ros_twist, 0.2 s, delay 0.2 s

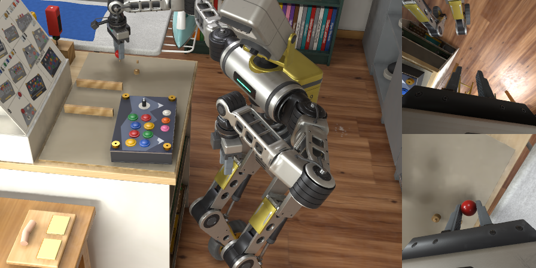R 251 -641 907, 0 0 -100, -2 -100 0, 33. L 279 179 1017, 0 0 -100, 29 96 0, 34. Base. Camera 919 1088 2071, -40 -65 -65, -87 49 4

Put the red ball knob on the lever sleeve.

right_twist: {linear: {x: 0.029, y: 0.153, z: 0.061}, angular: {x: -0.01, y: -0.01, z: 1.46}}
right_gripper: {position: 0.021}
left_twist: {linear: {x: 0.000, y: 0.000, z: 0.000}, angular: {x: 0.00, y: 0.00, z: 0.00}}
left_gripper: {position: 0.034}
cmd_vel: {linear: {x: 0.000, y: 0.000}, angular: {z: 0.00}}
